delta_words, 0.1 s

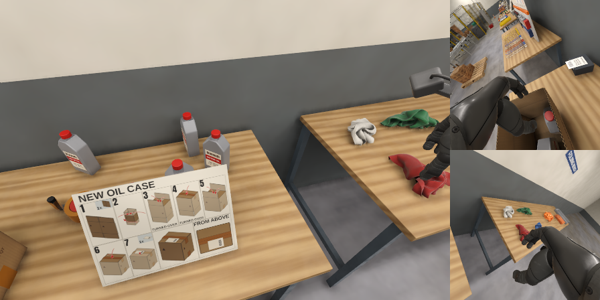R 366 264 256, 9 99 11, 64 -14 75, 58, tips 15 10 125, 24 83 125, 6 83 125, -10 40 66, -22 39 60. L -821 318 209, -5 99 13, 95 1 33, 58, tips 15 -10 124, 23 -83 126, 6 -83 125, -10 -40 66, -22 -39 60. Base. Head 0 43. Camera 1484, 0 69 73, 100 0 0

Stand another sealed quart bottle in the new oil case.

R right 0 open 1t500500500i500500500m500501500r500500500l500500500 L right 16 up 54 away 10 cw 11 open 1t500500500i500500500m500500500r500499499l500500500 B500500500 E499500
